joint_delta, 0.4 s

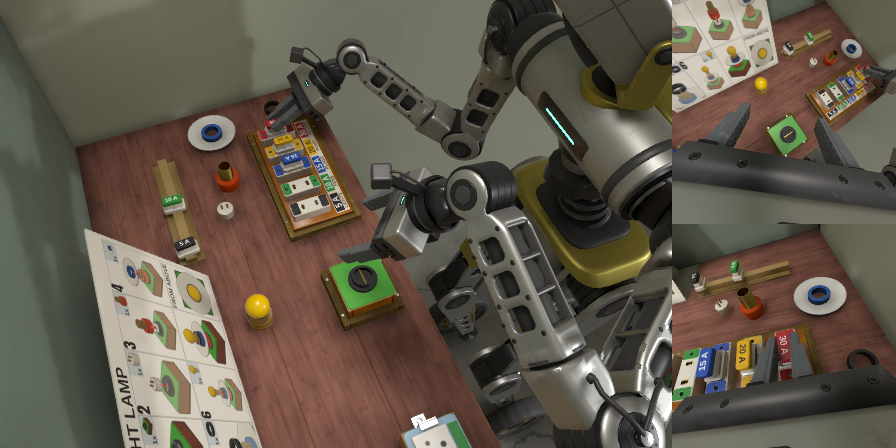R joints 3 3 40 118 35 -77 145, 445 -410 74, 82 3 -57, 3 -100 0, 15. L joints 86 38 -64 124 -107 81 42, 431 34 294, 49 -44 -76, -67 -74 0, 83. Torso joints 449. Base. Camera 612 434 966, -19 -52 -83, -94 34 0

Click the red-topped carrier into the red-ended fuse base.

R499499500498500502498515 L499500499501499499500500 B500500500
